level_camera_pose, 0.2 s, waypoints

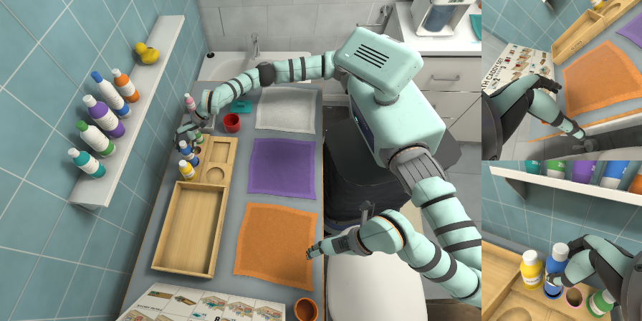R -288 763 494, -11 81 -57, -98 -1 18, 35, tips 13 15 104, 18 63 105, 4 63 105. L 152 750 130, 0 100 0, 98 0 18, 81, tips 13 10 103, 18 -89 104, 3 -89 105. Base. Camera 1693, -10 86 49, 99 11 0
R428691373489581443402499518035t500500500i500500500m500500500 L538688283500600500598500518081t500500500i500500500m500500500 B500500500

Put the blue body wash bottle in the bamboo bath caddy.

R428691374489582444402499518020t501517496i500489498m499494498
